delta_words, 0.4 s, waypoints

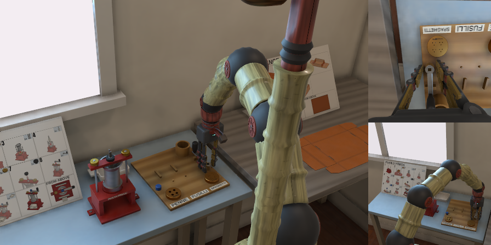R 125 1081 1354, 1 100 0, -84 0 -55, 38. Camera 1118, 2 55 83, 100 -3 0

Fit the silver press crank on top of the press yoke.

R right 0 tipaway 0 close 38
